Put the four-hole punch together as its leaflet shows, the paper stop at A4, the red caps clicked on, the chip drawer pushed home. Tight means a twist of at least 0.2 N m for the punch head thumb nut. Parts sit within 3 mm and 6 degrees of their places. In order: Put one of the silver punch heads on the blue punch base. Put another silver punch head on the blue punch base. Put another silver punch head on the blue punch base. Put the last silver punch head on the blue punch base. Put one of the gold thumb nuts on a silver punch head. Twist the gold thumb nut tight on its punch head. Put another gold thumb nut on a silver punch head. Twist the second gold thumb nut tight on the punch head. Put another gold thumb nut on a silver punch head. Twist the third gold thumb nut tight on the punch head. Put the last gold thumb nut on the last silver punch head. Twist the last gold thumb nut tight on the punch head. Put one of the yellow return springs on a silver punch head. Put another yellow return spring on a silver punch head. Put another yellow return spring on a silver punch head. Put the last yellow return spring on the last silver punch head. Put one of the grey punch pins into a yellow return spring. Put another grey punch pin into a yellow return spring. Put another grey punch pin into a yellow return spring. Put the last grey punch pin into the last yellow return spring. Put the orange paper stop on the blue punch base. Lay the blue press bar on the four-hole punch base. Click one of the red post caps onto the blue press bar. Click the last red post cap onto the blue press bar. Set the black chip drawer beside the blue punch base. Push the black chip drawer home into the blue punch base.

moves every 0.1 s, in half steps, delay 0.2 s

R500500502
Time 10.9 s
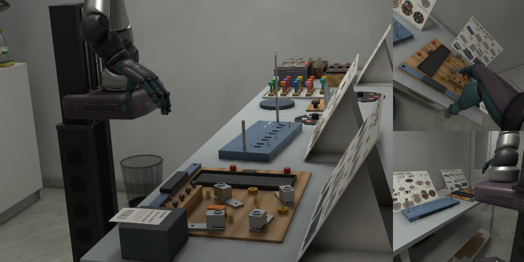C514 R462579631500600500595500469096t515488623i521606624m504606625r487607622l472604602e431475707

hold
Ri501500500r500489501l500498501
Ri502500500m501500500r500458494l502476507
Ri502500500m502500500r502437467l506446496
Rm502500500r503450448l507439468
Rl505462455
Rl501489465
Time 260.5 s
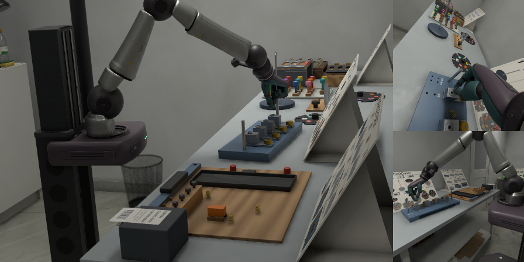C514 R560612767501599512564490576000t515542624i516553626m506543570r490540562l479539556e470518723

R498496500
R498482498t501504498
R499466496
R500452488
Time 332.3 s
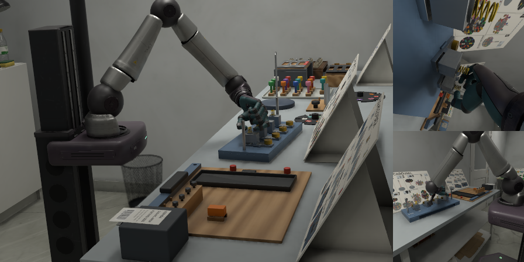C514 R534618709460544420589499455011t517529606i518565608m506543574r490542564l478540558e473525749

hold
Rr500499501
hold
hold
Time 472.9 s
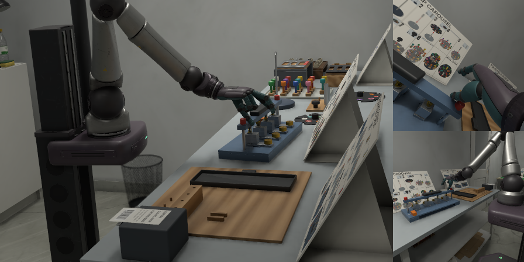C514 R539607699546587483583451472064t517527628i524605625m506606625r490540566l479539560e435513684

Rt493433479
hold
Rt493434480
hold
Rt493434480e506496509
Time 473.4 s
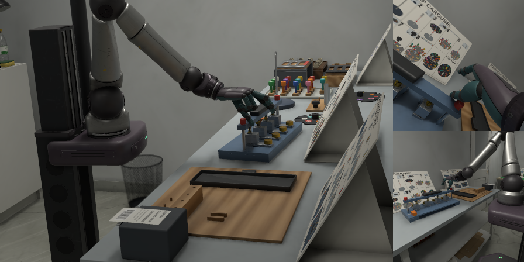C514 R539607699546587482583451472064t519526628i524605625m506606625r490540566l479539560e435513683

Re509486535
Rt494434480e509480553
Re511480555
Rt495433480e511484553
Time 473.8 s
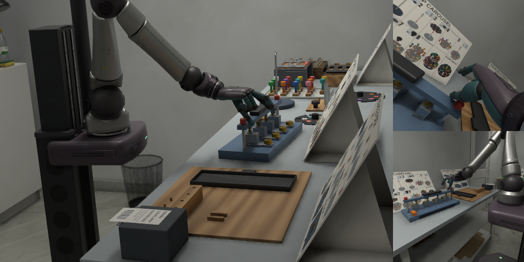C514 R539607699546587482583451472064t518527628i524605625m506606625r490540566l479539560e435512687

Rt495432479e513488548
Rt494432479e512490543
R473522505t495476498i500490501m500490500e505490544
R471506504t496493497i500487501m500488500e488488549
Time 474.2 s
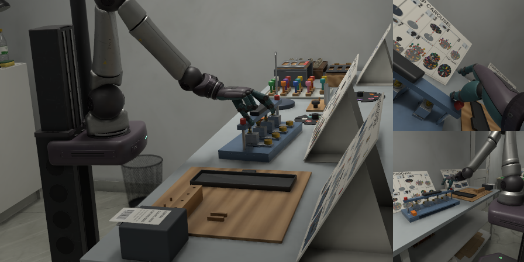C514 R539606699546587482583451472064t518526628i524605625m506606625r490540566l479539560e436508698

R461488502503504507500t497493497i500488500m500488500
R438472491505520507500t495487499i500491499m500488500
R414468482506538509500i500489500m500488500
R397478473508554512500i500488500m500488500
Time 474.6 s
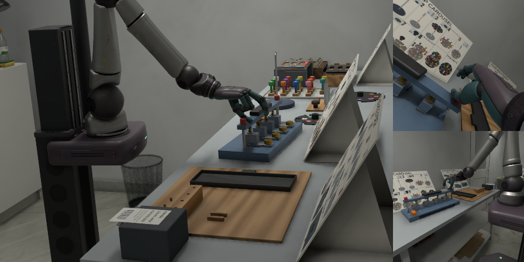C514 R535606700543588483584453471044t521533623i524591626m506593625r490540566l479539560e434505707

R392488468509560514500t493494501i500488500m500488500
R397496464513568515500i500489500m500488500
R404500452517578516500t500505499i500499499m500498499l500500499
R422502435521588517500t500502500i500497500m500496500
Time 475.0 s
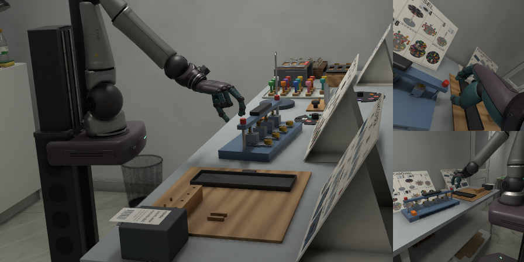C514 R519602695532592476574460446041t515521624i524576625m506578625r490540566l479539560e420503723

R451502419525596517500t501509498i500495499m500496499r500500499
R488502401528598514500t500499500i500499500m500499500r500501500l501500500
R530502384531598510500t500504500i500499500m500499500r500501500
R565502373529596506500t500496501r500500501
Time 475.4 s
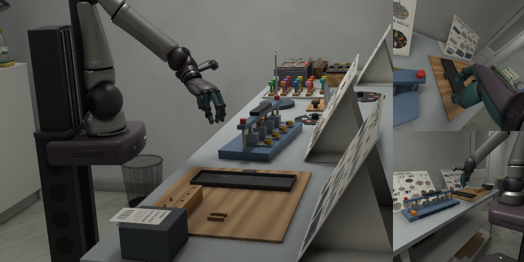C514 R507602685512596476541473413030t515526624i524570625m506571625r490540566l478539559e417503726

R592504370526590503500e650552345
R600516380522578501500
R588544402516562499500t500498500
R566576430511542498500
